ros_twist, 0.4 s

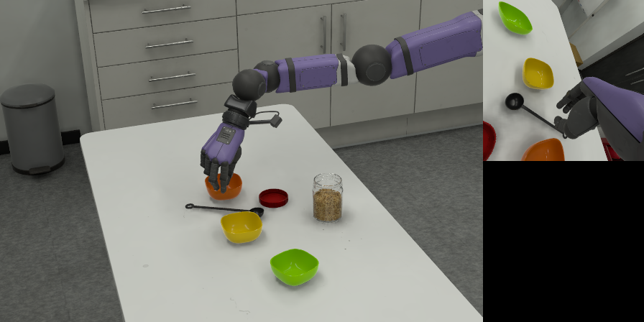R 746 0 80, 12 -12 -99, 68 74 0, 14, tips 15 33 122, 24 62 123, 6 62 122, -9 31 78, -18 32 70. Camera 1121 1599 971, -23 -86 -45, -96 27 -4

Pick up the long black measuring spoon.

twist: {linear: {x: 0.000, y: 0.000, z: -0.076}, angular: {x: 0.00, y: 0.00, z: 0.00}}
gripper: {position: 0.014}
thumb: {thumb_x: 0.000, thumb_y: 0.000, thumb_z: 0.000}
index: {index_x: 0.000, index_y: 0.000, index_z: 0.000}
middle: {middle_x: 0.000, middle_y: 0.000, middle_z: 0.000}
ring: {ring_x: 0.000, ring_y: 0.000, ring_z: 0.000}
little: {little_x: 0.000, little_y: 0.000, little_z: 0.000}
